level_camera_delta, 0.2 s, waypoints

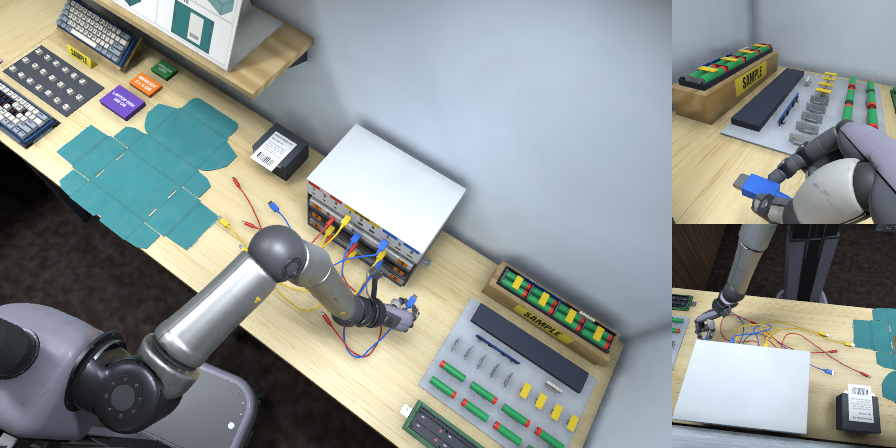R 229 1043 317, 42 71 56, 80 0 -60, 4, tips 14 27 104, 13 51 105, 5 37 53, -8 35 47. Base. Camera 1130, 5 89 45, 100 -5 0

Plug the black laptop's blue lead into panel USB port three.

R474442517500499500496t501514496i502485494m500500500r500501500
